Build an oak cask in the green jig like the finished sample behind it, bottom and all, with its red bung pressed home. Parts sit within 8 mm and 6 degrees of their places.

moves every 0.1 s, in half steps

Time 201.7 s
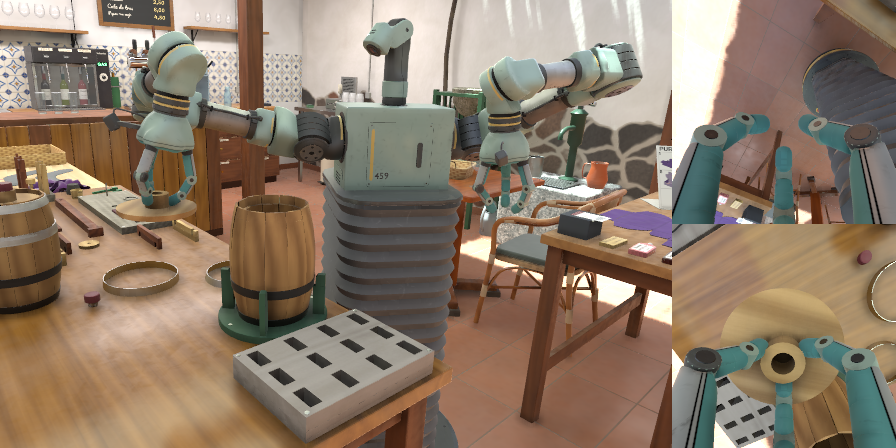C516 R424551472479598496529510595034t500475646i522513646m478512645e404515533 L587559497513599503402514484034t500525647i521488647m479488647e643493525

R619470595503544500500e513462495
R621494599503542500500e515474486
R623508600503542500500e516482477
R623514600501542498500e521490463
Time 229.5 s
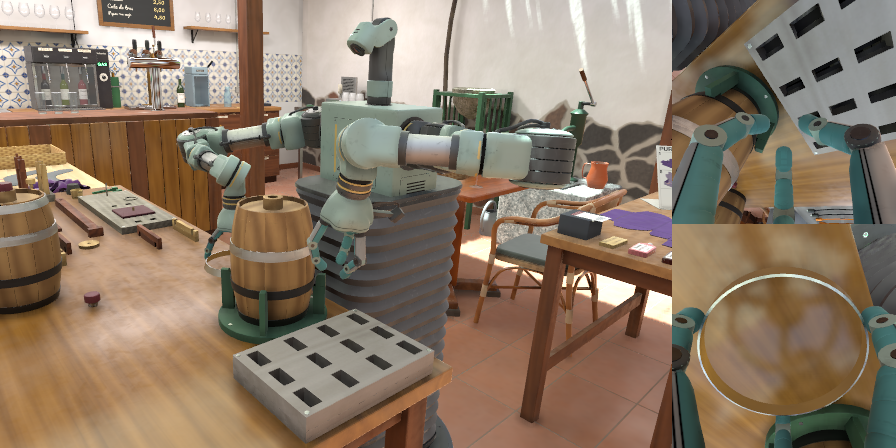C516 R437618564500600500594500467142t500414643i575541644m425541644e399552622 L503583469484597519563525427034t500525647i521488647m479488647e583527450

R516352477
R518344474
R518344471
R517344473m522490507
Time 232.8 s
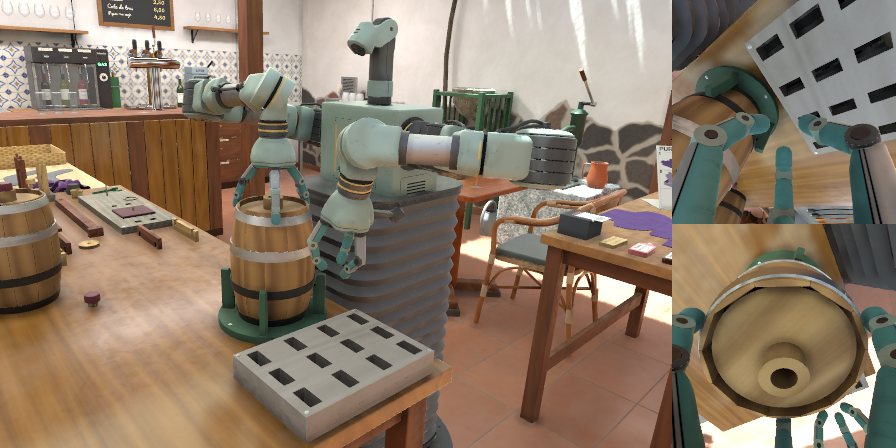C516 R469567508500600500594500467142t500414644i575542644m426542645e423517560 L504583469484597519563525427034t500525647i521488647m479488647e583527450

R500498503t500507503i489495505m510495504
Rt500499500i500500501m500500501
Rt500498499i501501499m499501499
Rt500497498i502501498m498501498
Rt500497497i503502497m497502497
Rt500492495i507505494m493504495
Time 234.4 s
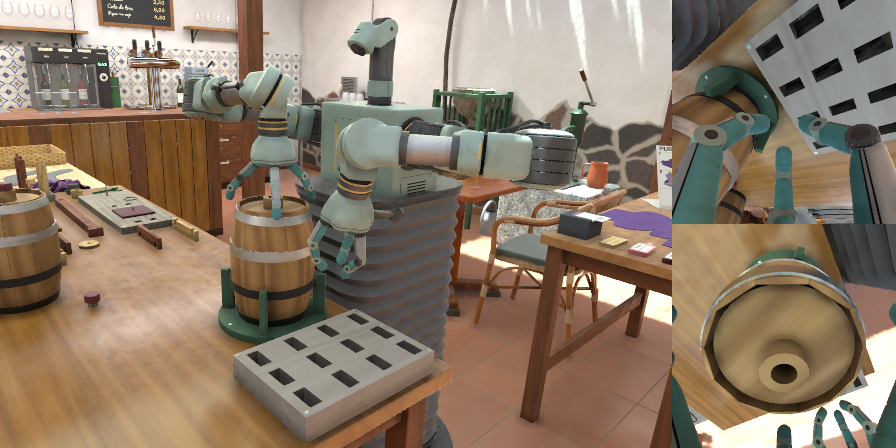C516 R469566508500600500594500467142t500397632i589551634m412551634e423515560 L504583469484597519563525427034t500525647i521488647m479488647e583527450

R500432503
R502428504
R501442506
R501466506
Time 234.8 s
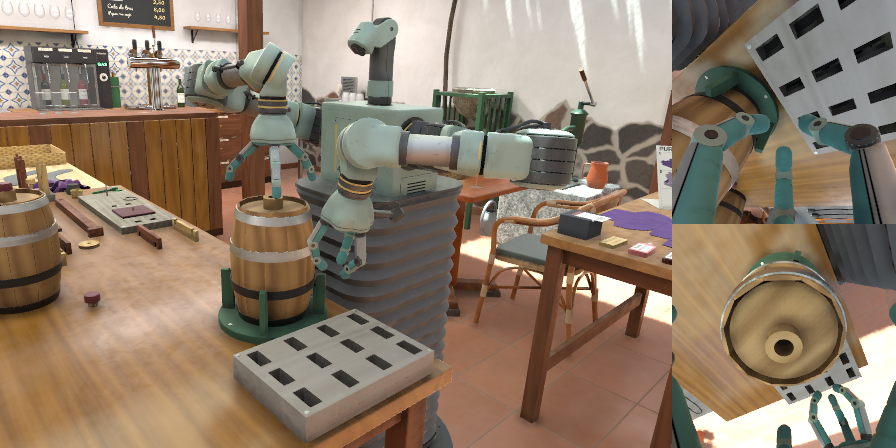C516 R469555508500600500594500467142t500397633i589551634m412551634e425508562 L504583469484597519563525427034t500525647i521488647m479488647e583527450

hold
hold
R500496503
hold
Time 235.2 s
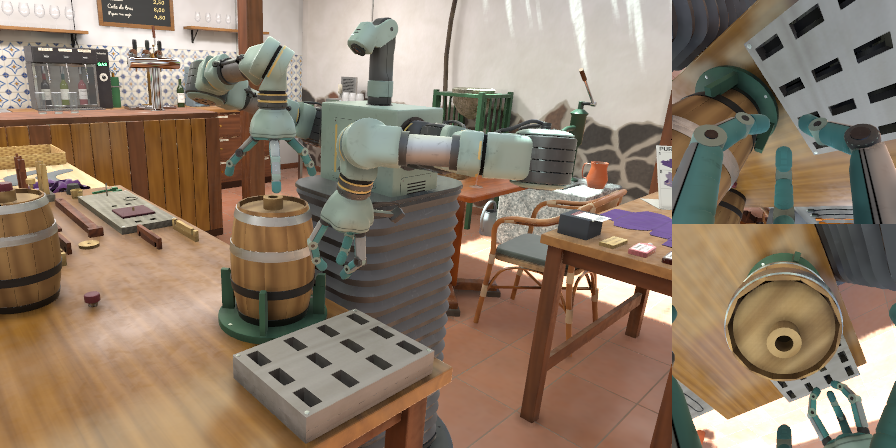C516 R469553508500600500594500467142t500397633i589551634m412551634e425506562 L504583469484597519563525427034t500525647i521488647m479488647e583527450

R495496504t500505504i496498503m504497503
R464488506t500513510i489494509m511494509
R425478509499500502500
R386472513496500502500t500512508i489494508m511494508
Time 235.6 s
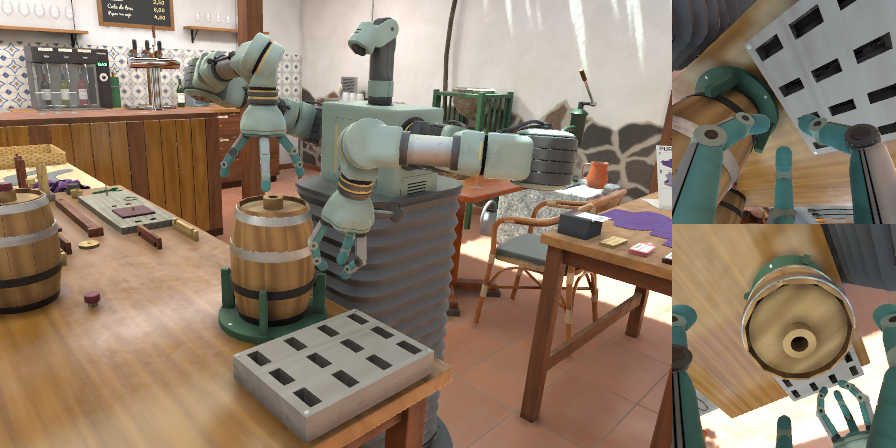C516 R462551509500600499594500467142t500409642i580546641m421546641e423505565 L504583469484597519563525427034t500525647i521488647m479488647e583527450

R362478515495500504500t500511506i488493507m511493507
R350500515t500510504i488494505m511493505
R350528515497500505500t500508502i490494503m510494503
R359560513497500505500t500506501i490494501m510494501
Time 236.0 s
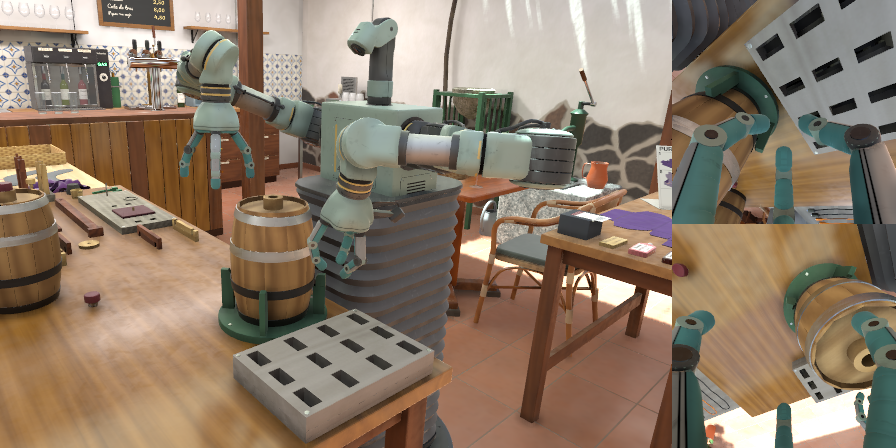C516 R437552511498600497594501467138t500421647i566538647m434538647e416504577 L503583469484597519563525427034t500525647i521488647m479488647e583527450

R369582513497500505500t500504500i490494500m510494500
R374594512497500505500t500505500i491495500m509495500
R376598513497500505500t500509500i491495500m509495500
R376598513495500507500t500510500i490495500m510495500
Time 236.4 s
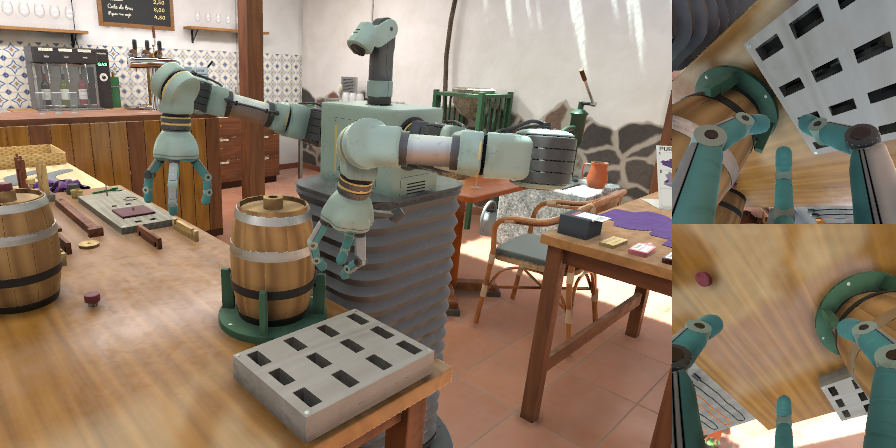C516 R417566512496600496594502467118t500428647i556532647m444532647e408514584 L504583469484597519563525427034t500525647i521488647m479488647e583527450

R376598513t500509500i490495500m509495500
R376598513497500505500t500508500i491494500m509495500
R376598513497500505500t500508500i490494500m510494500
R376598513497500505500t500509500i490494500m510494500
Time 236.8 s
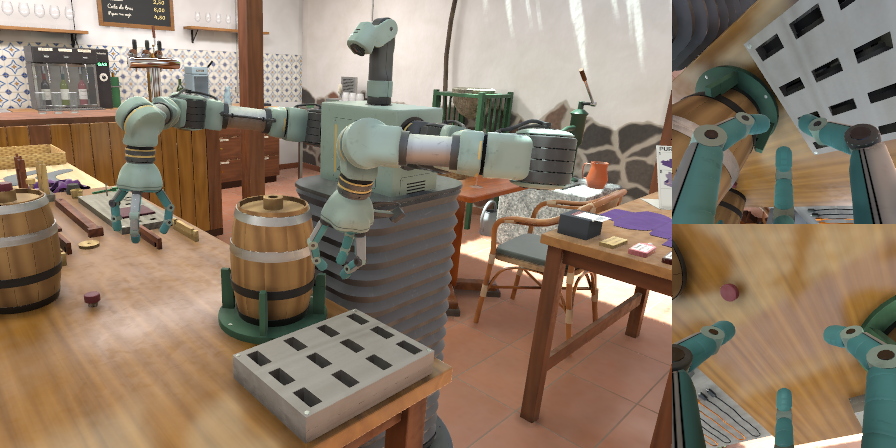C516 R393586513494600494594504467089t500441647i543525647m457525647e404526588 L504583469484597519563525427034t500525647i521488647m479488647e583527450

R379598512495500507500t500509500i490494500m510494500
R379598512t500509500i490494500m510494500
R382594512497500505500t500509500i489494500m511494500
R399582512497500505500t500509500i495497500m505497500
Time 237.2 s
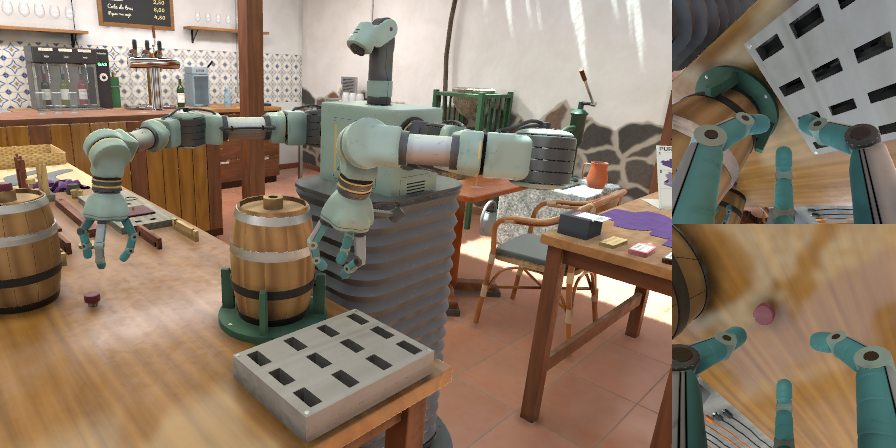C516 R372603515491599492594506467063t500452647i531518647m469518647e404537586 L504583469484597519563525427034t500525647i521488647m479488647e583527450

R420564510497500505500t500512500i495497500m505497500
R454538507t500512500
Rt500502499i497499499m503498499
Rt500504499i493496498m508495498
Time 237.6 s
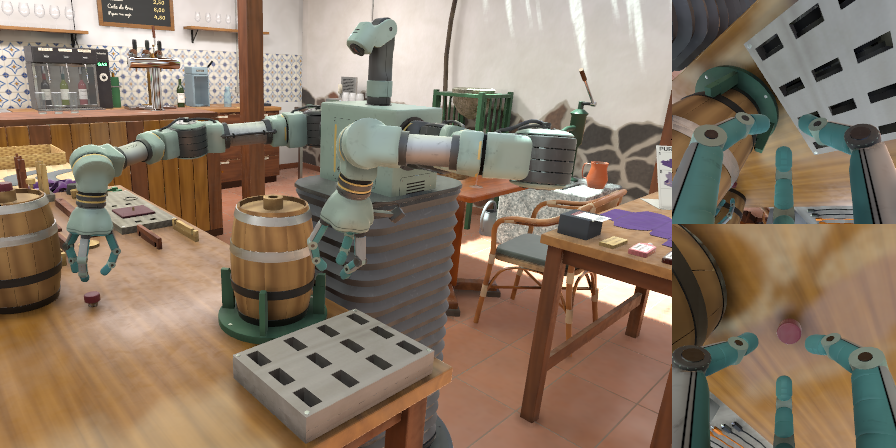C516 R364610516490599491594507467051t500462647i527516647m472516647e406543582 L504583469484597519563525427034t500525647i521488647m479488647e583527450

Rt500505500i500500499m501500500
Rt500506499i496497499m504497499
Rt500511497i490494496m510494496
R500510503t500501500i502501501m497501500
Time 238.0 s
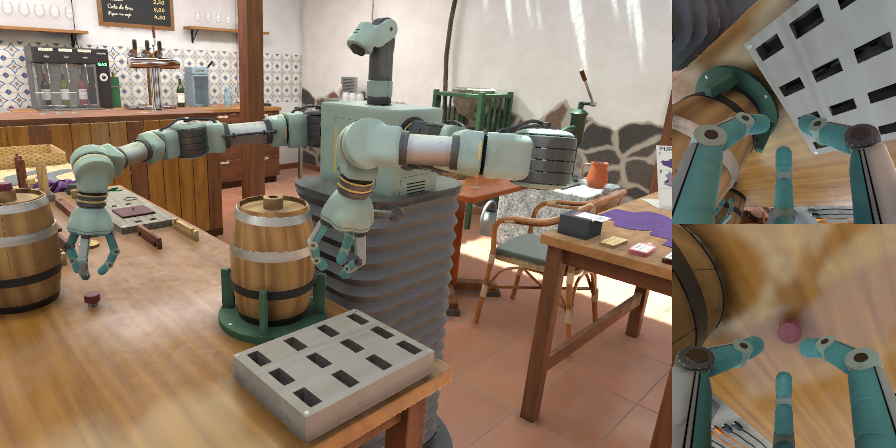C516 R364610516490599491594507467033t500471645i520511644m480511644e406543582 L504583469484597519563525427034t500525647i521488647m479488647e583527450

R500532503
R503550502
R503556502
R502554504i502501500
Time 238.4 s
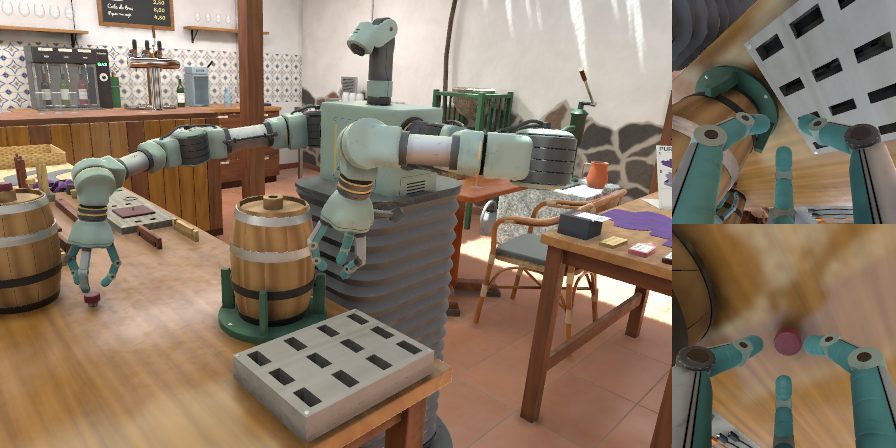C516 R364618515490599491594507467046t500468646i527515647m473515646e407547580 L504583469484597519563525427034t500525647i521488647m479488647e583527450

R502550504
R502538504
hold
R502506504
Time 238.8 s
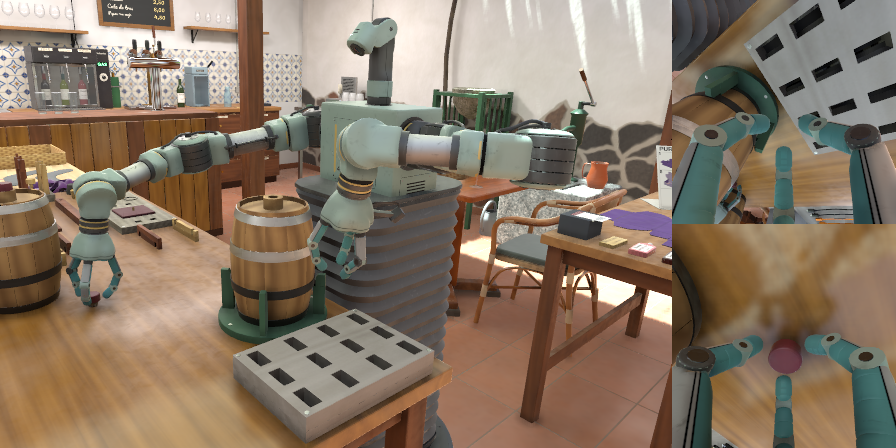C516 R364624515490599491594507467047t500468646i528516646m472515646e408552579 L504583469484597519563525427034t500525647i521488647m479488647e583527450

hold
hold
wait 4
R504496505
hold
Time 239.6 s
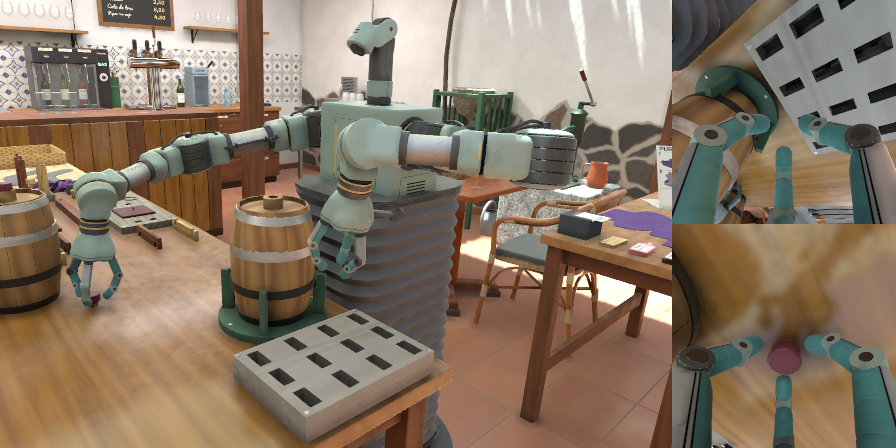C516 R364625515490599491594507467047t500468646i528516646m472515646e409552579 L504583469484597519563525427034t500525647i521488647m479488647e583527450

hold
hold
Rt500504500i497498500m503499500
Rt500511500i490494500m510495500
Rt500511500i490494500
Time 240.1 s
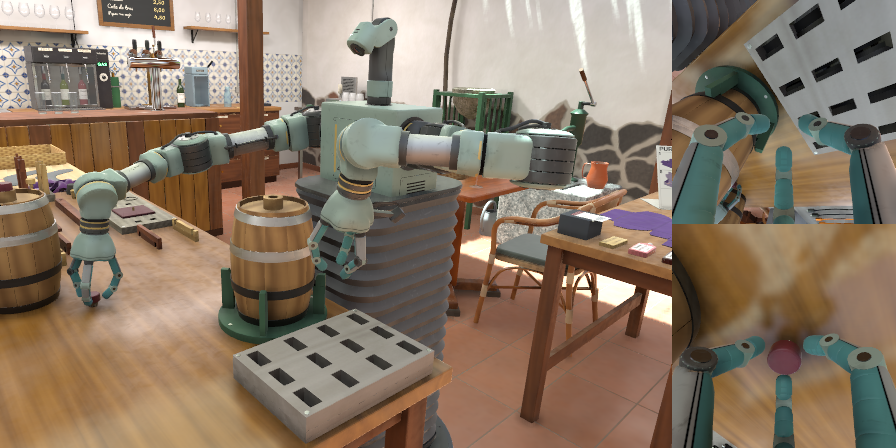C516 R364624515490599491594507467040t500472646i525514647m475514646e408552579 L504583469484597519563525427034t500525647i521488647m479488647e583527450

Rt500512500i490494500m510494500
Rt500503500i497499500m502498500
Rt500504497i493496496m506497496
Rt500508495i487492492m512493493
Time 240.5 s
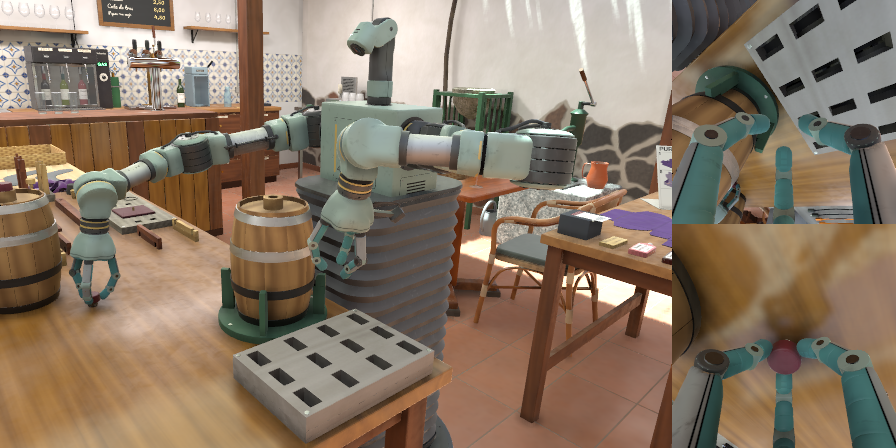C516 R364624516490599491594507467029t500478647i520512647m480512647e408552579 L504583469484597519563525427034t500525647i521488647m479488647e583527450

Rt500512494i484490491m516491492
R502496504i485492492m514492493
R502486504t500511495
R504470505
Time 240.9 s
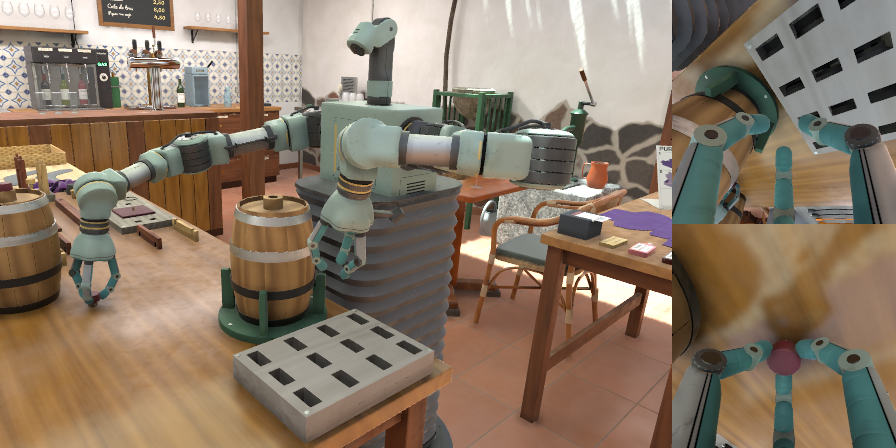C516 R364625515490599491594507467027t500479646i519511646m481511646e408552579 L504583469484597519563525427034t500525647i521488647m479488647e583527450

R508442503
R519418504
R549400500
R583396500
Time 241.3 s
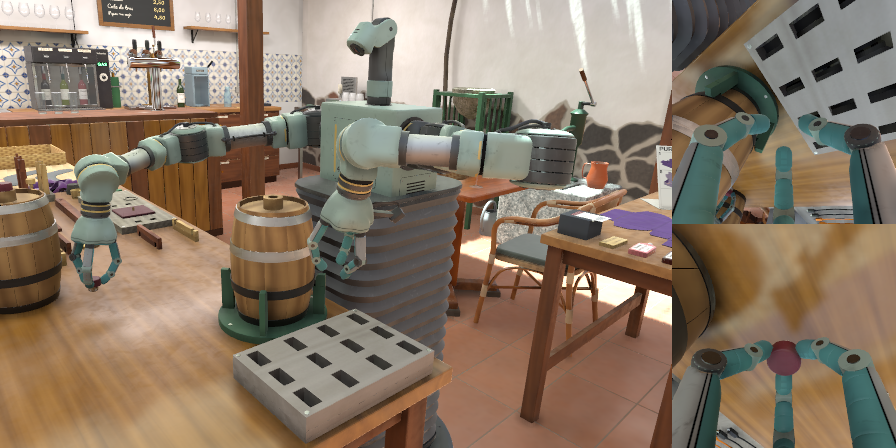C516 R367613515489599491594507467027t500479646i519511646m481511646e405544584 L503583469484597519563525427034t500525647i521488647m479488647e583527450

R610398497
R619400498
R620402496
R620402496
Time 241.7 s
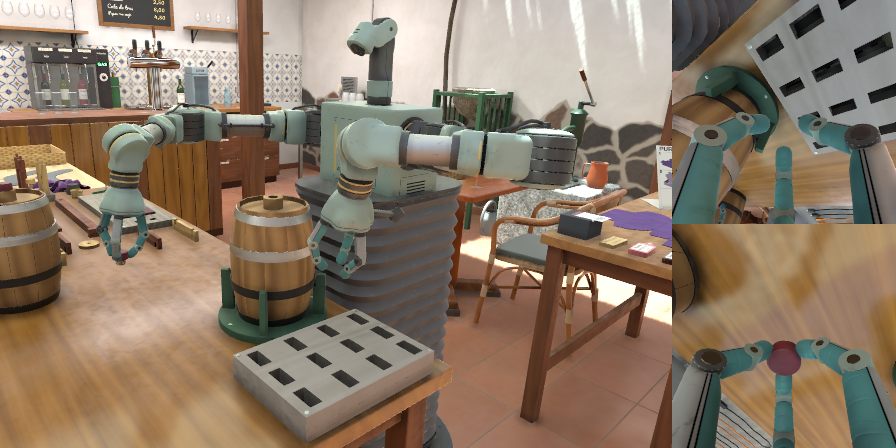C516 R383598514489599490594507467027t500479646i519511646m481511646e403533590 L504583469484597519563525427034t500525647i521488647m479488647e583527450

R621402495
R621402495
R621402495
R620402496e522446469
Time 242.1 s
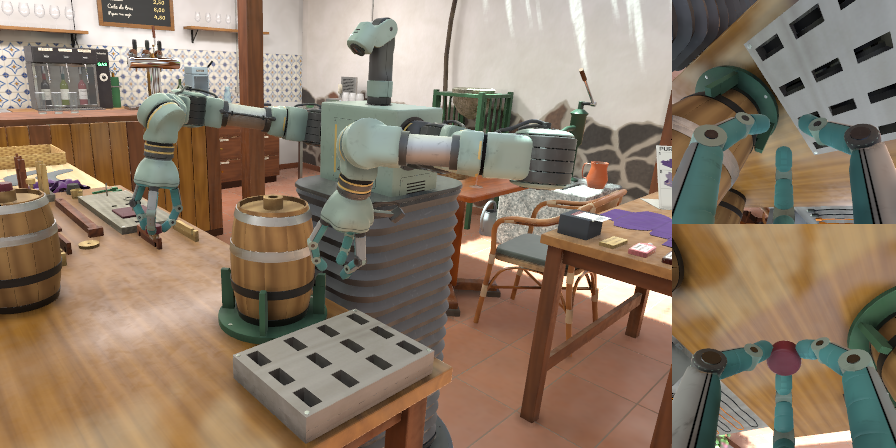C516 R404581513489599490594507467027t500479646i519511646m481511646e404522589 L504583469484597519563525427034t500525647i521488647m479488647e583527450

R620402496
R620402496
R620402496
R623406496
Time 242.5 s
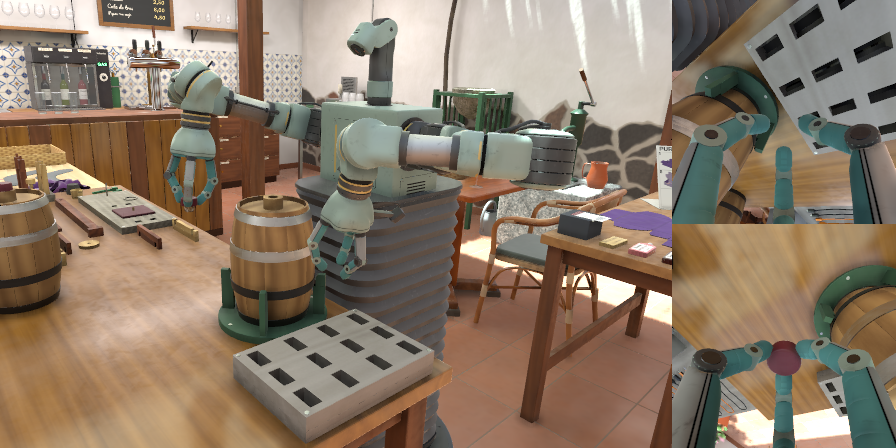C516 R427563512489599491594507467027t500479646i519511646m481511646e409512583 L504583469484597519563525427034t500525647i521488647m479488647e583527450

R628418495
R636434495i486491492m514493493
R643456495
R646474495500500500500
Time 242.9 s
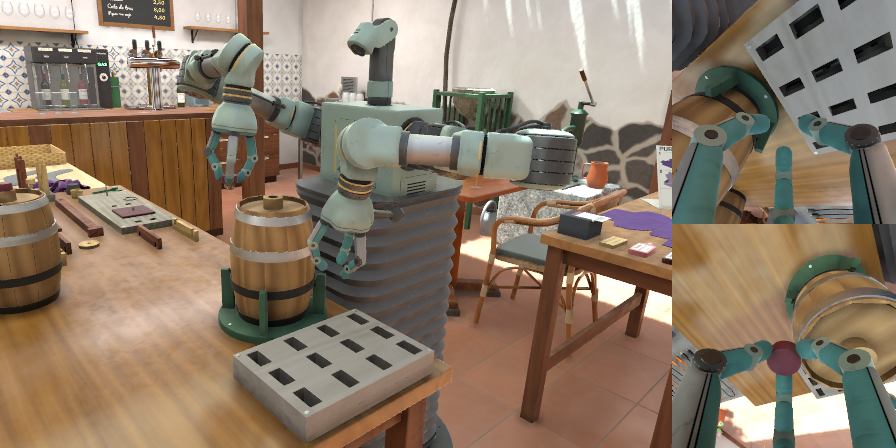C516 R446552510489599491594507467027t500479646i519511646m481511646e418503574 L504583469484597519563525427034t500525647i521488647m479488647e583527450

R628488495
R602494498
R560496501
R529498504
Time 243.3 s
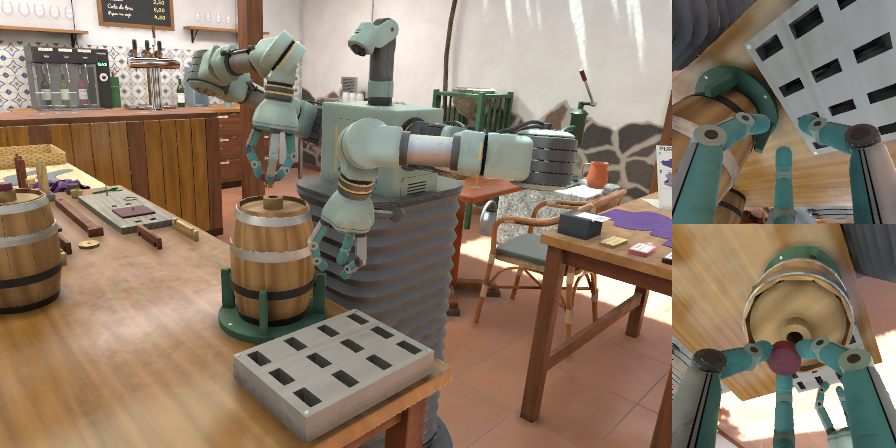C516 R468549509489599491594508467027t500479646i519510646m481511645e426501564 L504583469484597519563525427034t500525647i521488647m479488647e583527450

hold
hold
hold
hold
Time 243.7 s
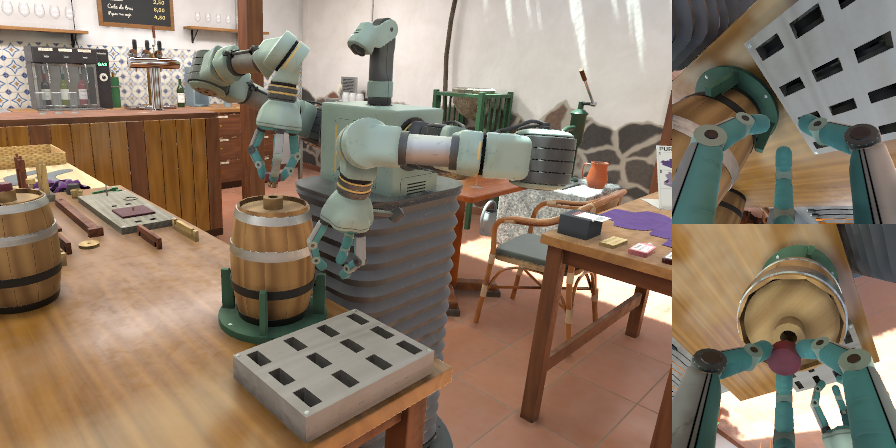C516 R469550509489599491594507467027t500479646i519510646m481511645e427501564 L503583469484597519563525427034t500525647i521488647m479488647e583527450

hold
hold
R498498503
hold
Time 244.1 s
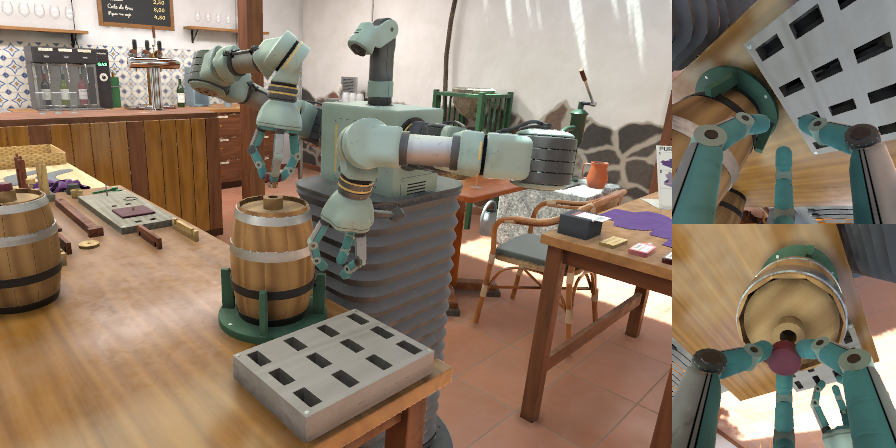C516 R469550509489599491594507467027t500479646i519510646m481511645e427501564 L504583469484597519563525427034t500525647i521488647m479488647e583527450

hold
hold
R500498503
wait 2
R500508503508500499500
R500518503515500496500
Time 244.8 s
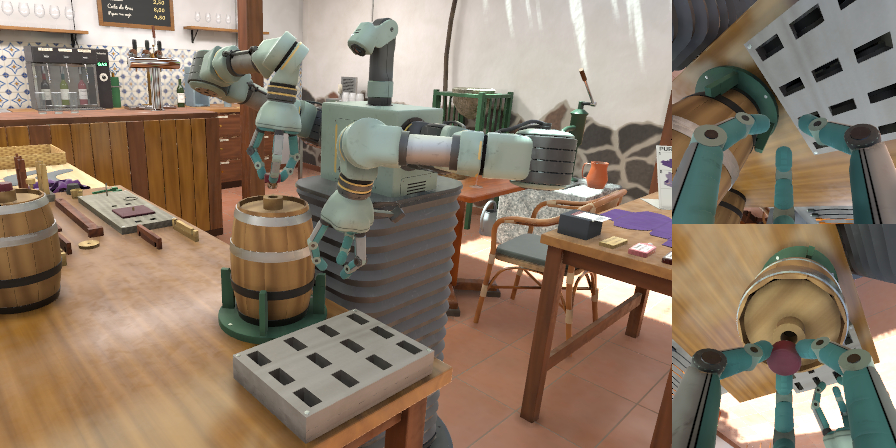C516 R469550509489599493594508467027t500479646i519510646m481511645e427501563 L504583469484597519563525427034t500525647i521488647m479488647e583527450

R502526501514500498500
R502526501508500499500
R500524503
R499518504
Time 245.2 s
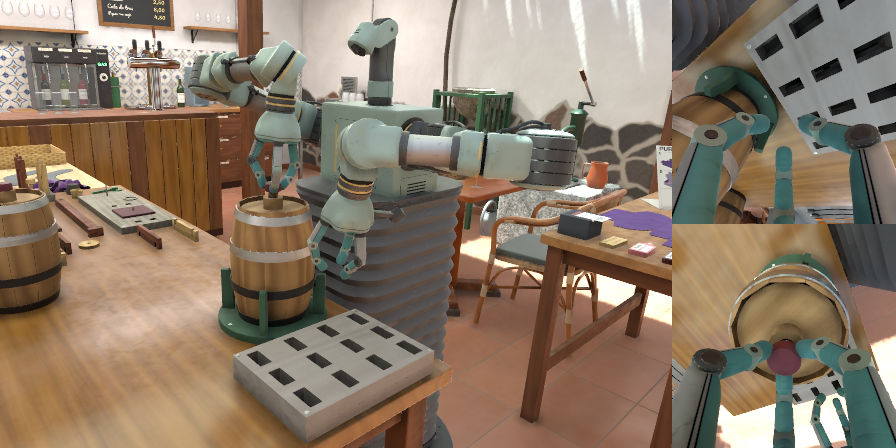C516 R469555509491600499594508468027t500479646i519510646m481511645e427504561 L504583469484597519563525427034t500525647i521488647m479488647e583527450

R499510504
hold
hold
hold
R500498503
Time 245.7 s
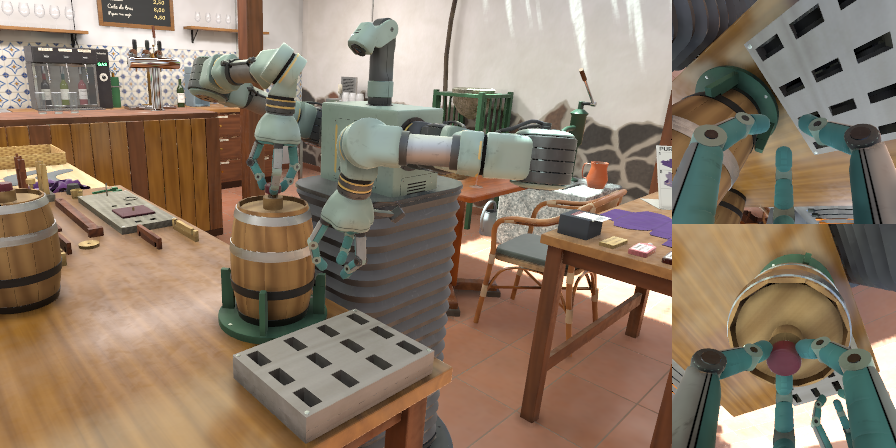C516 R469556509491600498594508468027t500479646i519510646m482511645e427505561 L504583469484597519563525427034t500525647i521488647m479488647e583527450

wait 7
Rt500508497i489495495m509494496
Rt500502499i497498499m503498499
Rt500499500i501500500m499500500
Rt500498500i502501500m498501500
Rt500497500i503502500m497502500
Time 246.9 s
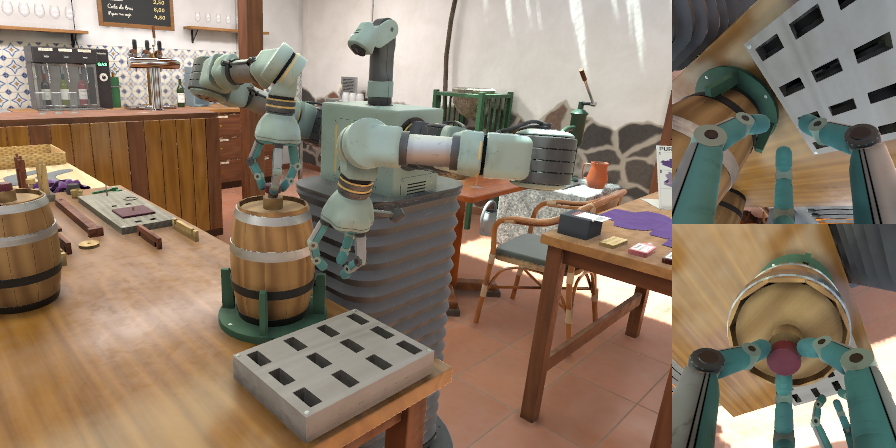C516 R469556509491600498594508468031t500477646i521511646m480512646e427504561 L504583469484597519563525427034t500525647i521488647m479488647e583527450

Rt500495500i504502500m496502500
Rt500495500i504503500m496503500
hold
R500492503500500497500t500498501m498501501
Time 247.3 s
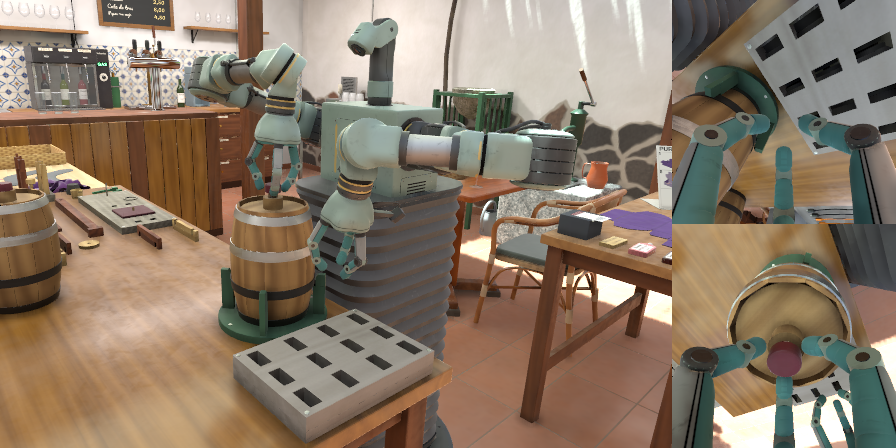C516 R469556509491600498594508468041t500471646i525514646m476514646e427505561 L504583469484597519563525427034t500525647i521488647m479488647e583527450

R500474503501500488500
R499458502504500481500m499500501
R498462503503500482500t500499500
Ri500501501
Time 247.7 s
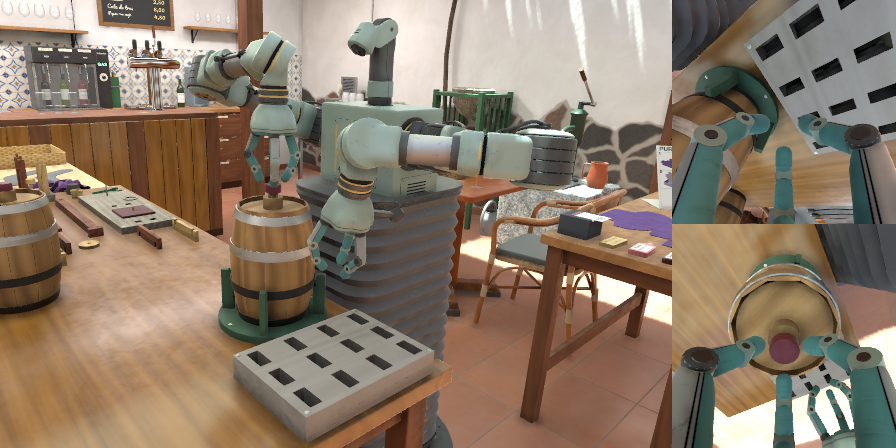C516 R469551509499600500595501468043t500470647i526514646m474515647e426504563 L504583469484597519563525427034t500525647i521488647m479488647e583527450

hold
R502496504
hold
Rt500501500i499499500m501499500
Rt500510500i491495500m508495500
Rt500512500i489493500m511494500
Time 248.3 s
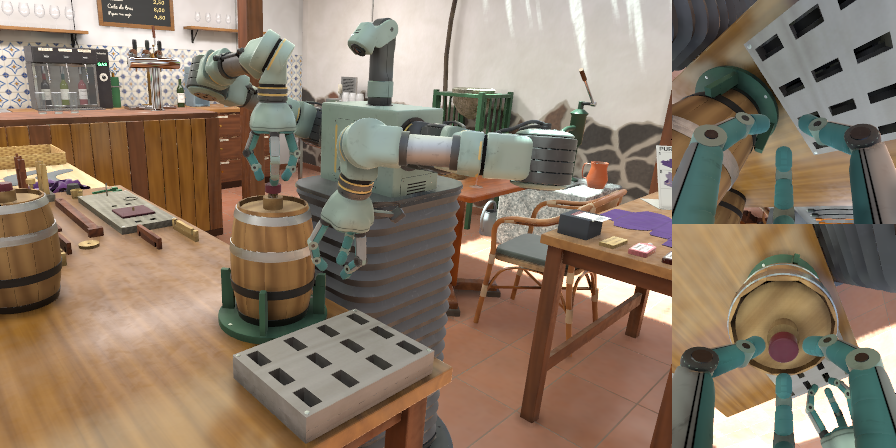C516 R469550509500600500595500468039t500472647i524514647m476514647e426504563 L504583469484597519563525427034t500525647i521488647m479488647e583527450

Rt500513500i489493500m511494500
Rt500505498i493496497m506497497
Rt500517492i479488487m521488488
Rt500504498i494497497m505497497
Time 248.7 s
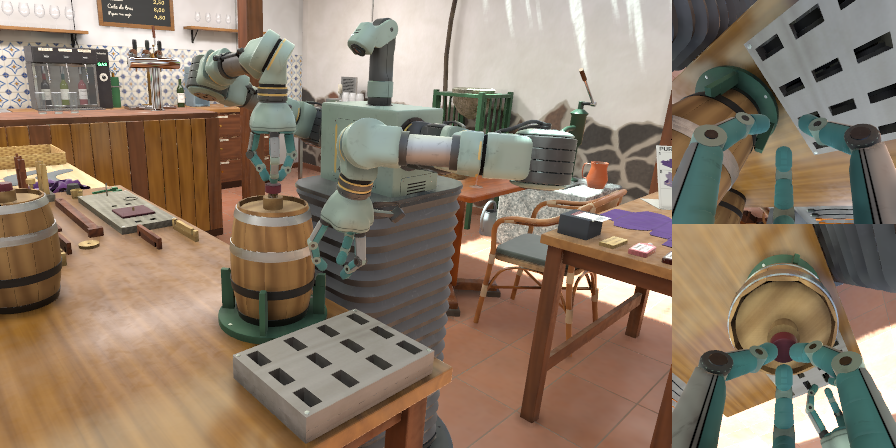C516 R469550509500600500595500468008t500487644i510506644m490506644e426504563 L504583469484597519563525427034t500525647i521488647m479488647e583527450

Rt500514494i483490490m517490490
Rt500513493i484491489m517491489
Rt500494503i506504504m494504504
Rt500495502i504503503m496503503
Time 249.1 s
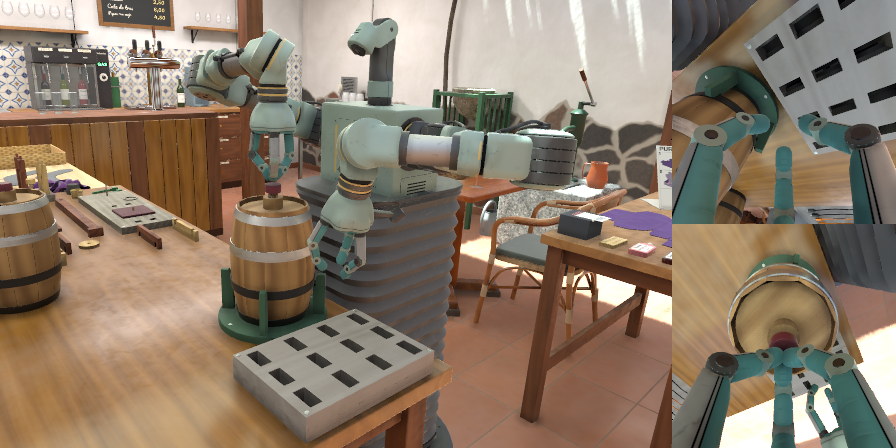C516 R469550509500600500595500468001t500490644i507504643m492504643e426504563 L504583469484597519563525427034t500525647i521488647m479488647e583527450

Rt500494503i507505504m493505504
Rt500504499i495497498m505497498
Rt500516491i480489486m520489486
Rt500526483i469482473m531482473
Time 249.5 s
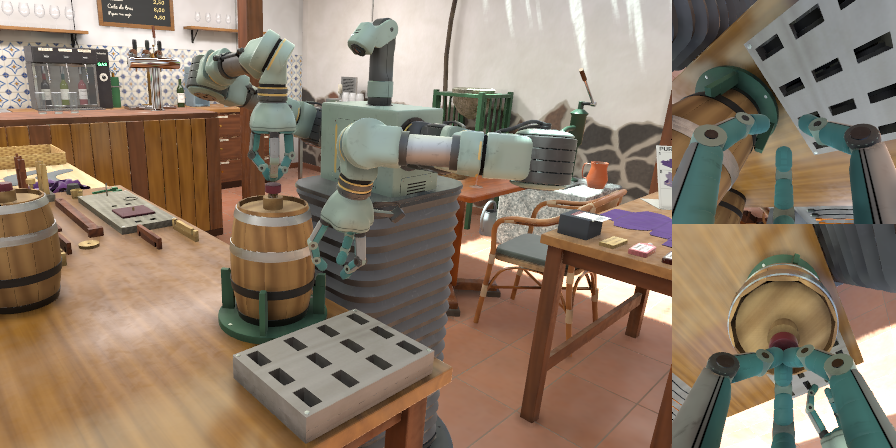C516 R469550509500600500595500468000t500492643i505502642m494502642e426504563 L504583469484597519563525427034t500525647i521488647m479488647e583527450

Rt500496502i504503502m496503502
Rt500496502i504502502m496503502
R500502503t500496502i504502502
R500510503m499501501
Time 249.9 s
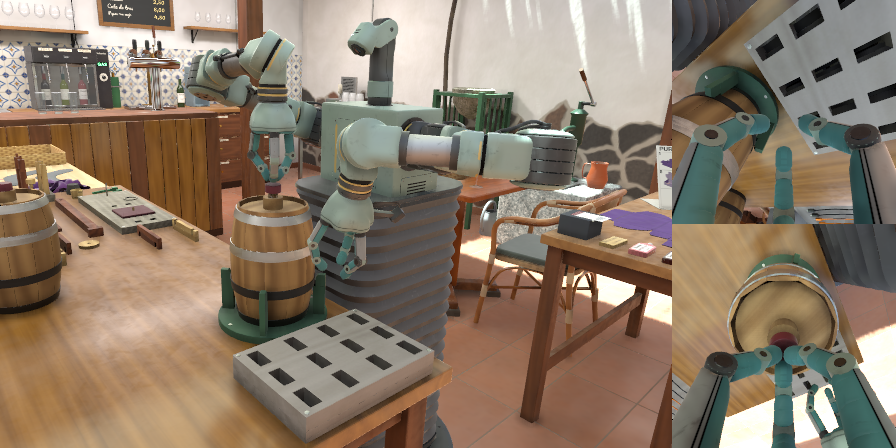C516 R469551509500600500595500468004t500489645i509504644m491505644e426504563 L504583469484597519563525427034t500525647i521488647m479488647e583527450

R500518503t500507497i491495495m509495495
R500520503t500515491i482490487m519489487
R500522503t500516490i479489484m521488484
R502524504t500512493i483491488m516491488
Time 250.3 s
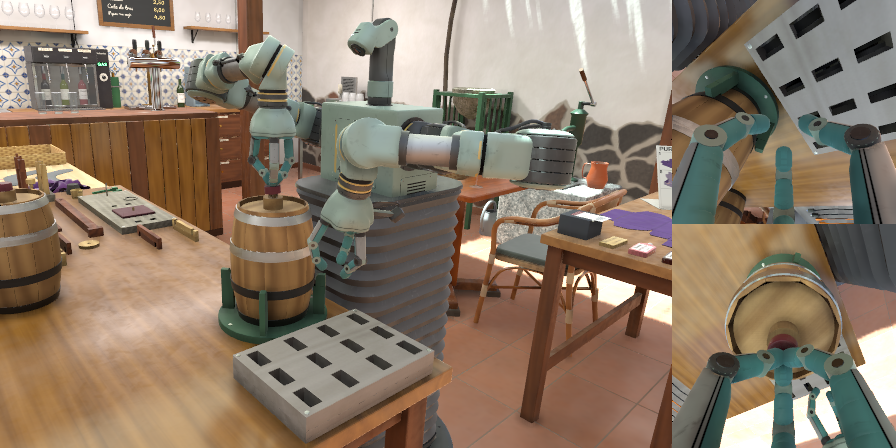C516 R469553509500600500595500468000t500493643i505502642m495502642e425506562 L504583469484597519563525427034t500525647i521488647m479488647e583527450

R502524504t500509495i486493491m513493491
Rt500510495i485492490m515492490
Rt500512494i483491488m517491488
R500516503t500512493i482490487
hold
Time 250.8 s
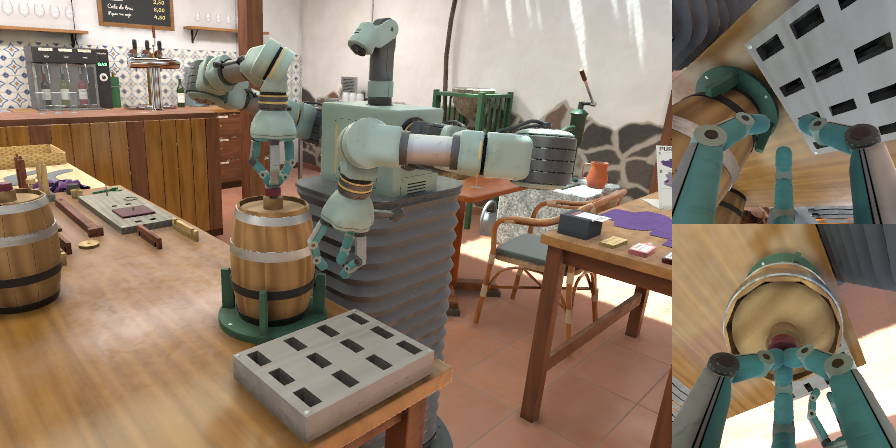C516 R469554509500600499595500468000t500493642i505503642m495503642e425506562 L504583469484597519563525427034t500525647i521488647m479488647e583527450

Ri482490488
Rt500512494
R500518503
R500522503
Ri483491488
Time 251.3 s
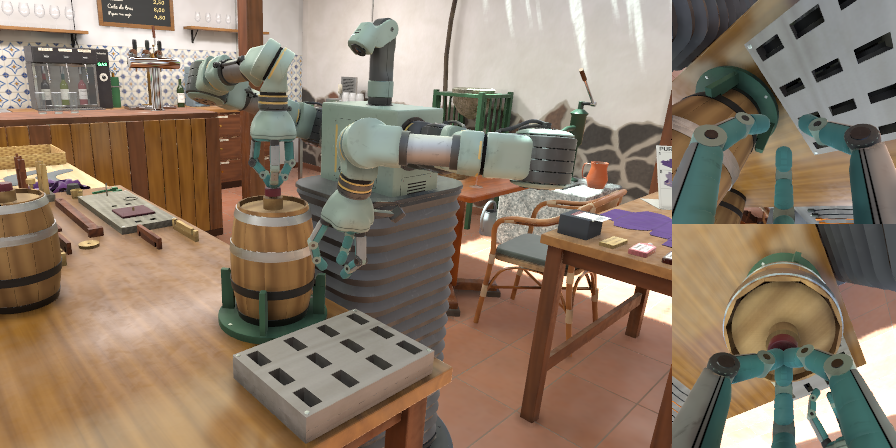C516 R469554509500600499595500468000t500493642i505503642m495503642e425507562 L504583470484597519563525427034t500525647i521488647m479488647e583527450

Rt500511494m516491489
Ri484491489
Rt500510495m515491490
Ri485492490
Rm515492490
R500524503
R500526503
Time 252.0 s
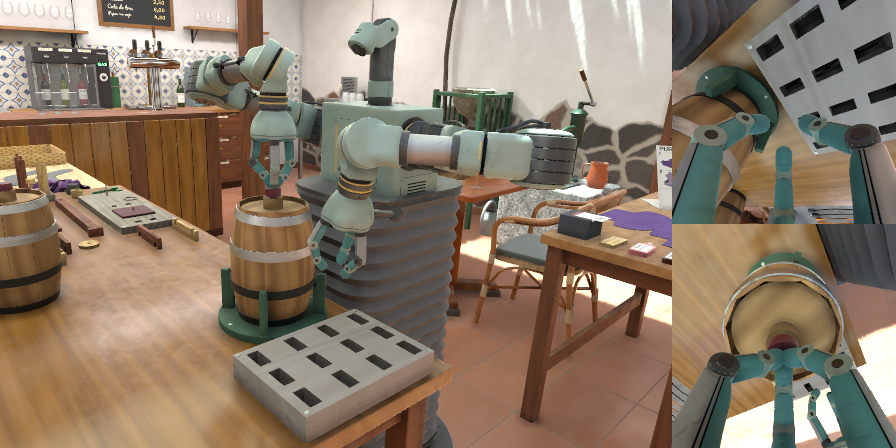C516 R469554509500600499595500468000t500493642i505503642m495503642e425507562 L504583470484597519563525427034t500525647i521488647m479488647e583527450

R500528503
Rt500509495
Rt500509496i486492491m514492491
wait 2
R499490504t500507497i488493492m512493492 Lt500505500i505497500m495497500
R496462509500496500500t500487506i506504504m494503504 Lt500513500i512493500m488493500
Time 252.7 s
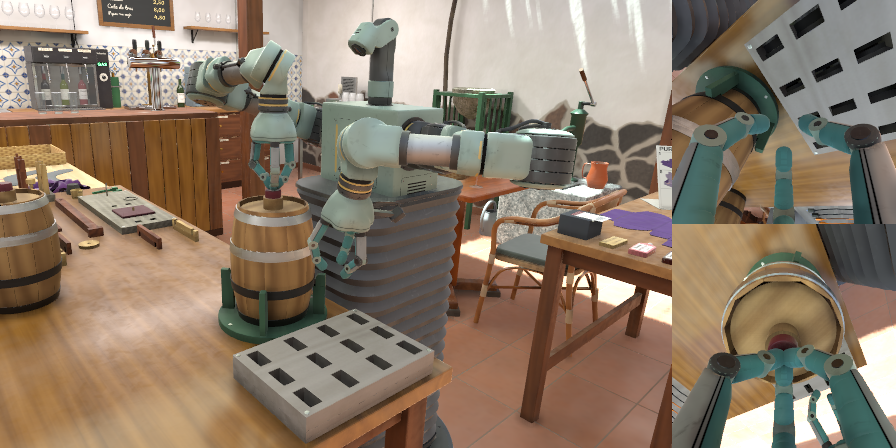C516 R470555509500600500595500468000t500493643i506503643m494503643e425507562 L504583469484597519563525427035t500526647i522487647m478487647e583527450

R476446530497480500500t500455510i541524510m459524510 Lt500521500i518489500m482490500
R454444558493460503500t500436506i559535505m441535505 Lt500525500i522487500m478487500
R431464588490438503500t500444498i556533498m444533498 Lt500526500i524486500m476486500
R415482607489424505500t500465493 Lt500526500i524486500m475486500
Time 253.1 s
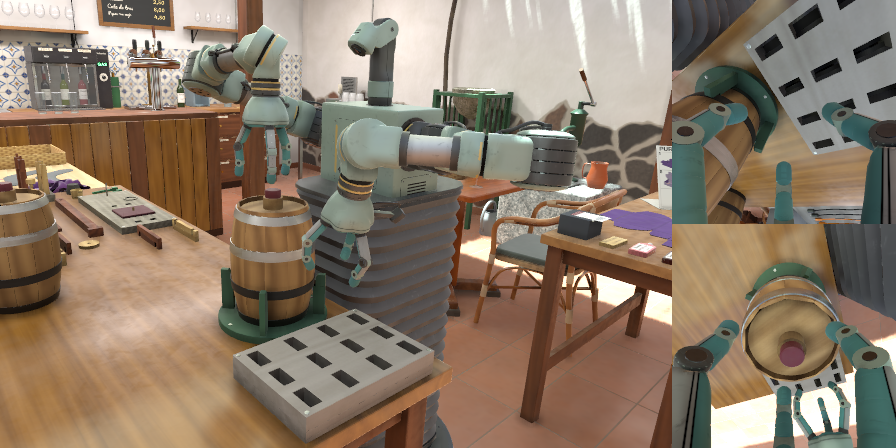C516 R465548514499600498598500481096t500442653i548528653m452528653e420501572 L504583469484597519563525427081t500550647i541476647m459476647e583527450

R406498612488418506500 Lt500526499i524486499m476486499
R408512609488414506500 Lt500519500i518490499m482490499
R417536598487412505500
R429560587486410502500i501500500 Lt500505500
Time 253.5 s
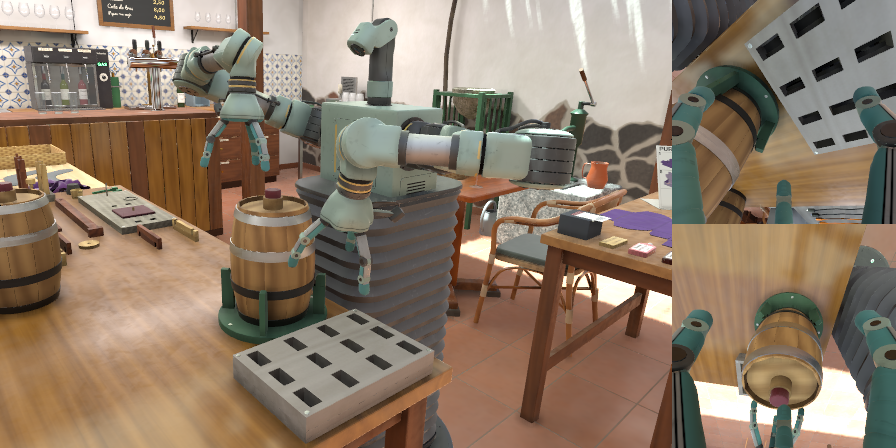C516 R447549534500599488593505536142t500418646i570541646m430541646e407504596 L503583469484597519563525427142t500581647i570459646m430459646e583527450

R442590572486412500500 Lt500501499
R451612559487412498500
R459626547488416496500
R466624542488422496500
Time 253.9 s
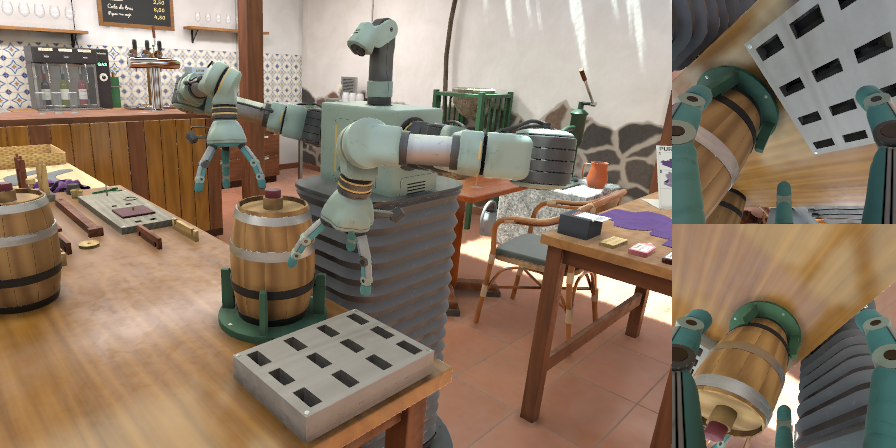C516 R438567544508598482563509577142t500418646i571541646m430541646e400519615 L504583469484597519563525427142t500582646i571459646m429459646e583527450

R474604533490434498500
R482578526491450499500
R490546518496470499500
hold
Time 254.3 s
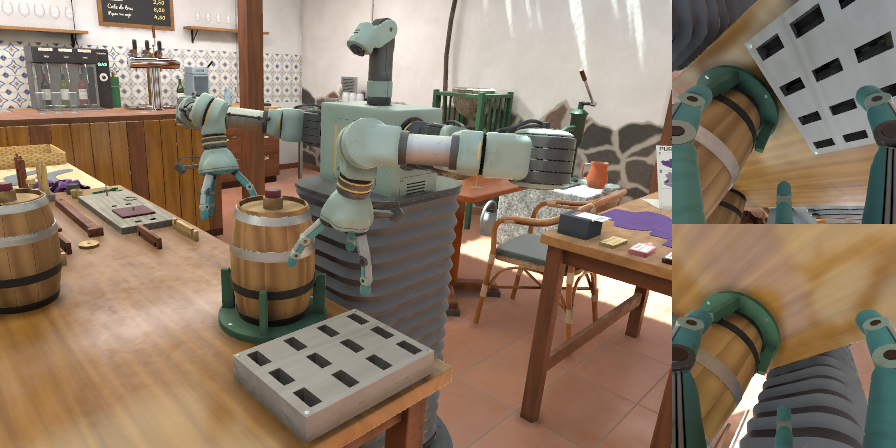C516 R434582549516597481535512593142t500418646i571541646m430541646e398530625 L503583470484597519563525427142t500582646i571459646m429459646e583527450

hold
hold
R502498501500500500500
hold
R509504491 L492504511
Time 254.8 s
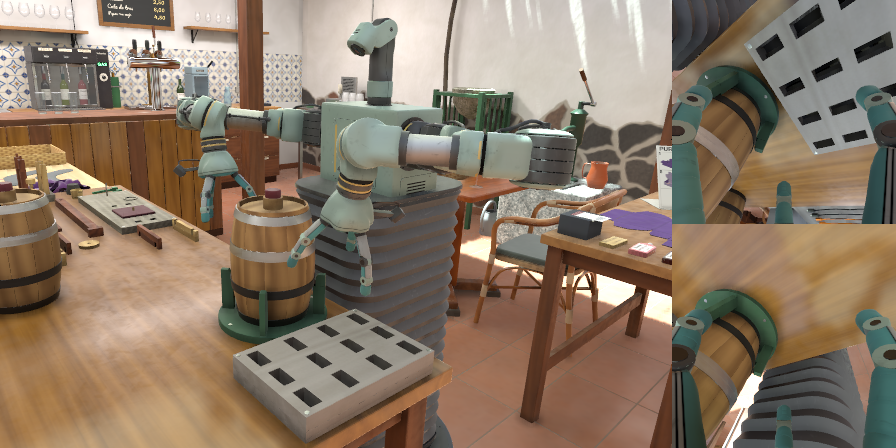C516 R434583549517597481534512593142t500418646i571541646m430541646e398531625 L503583469484597519563525427142t500582646i571459646m429459646e583527450

R524514473 L478514528
R541524456 L462524547
R549530444 L453530557
R553530442 L450530560500498500500
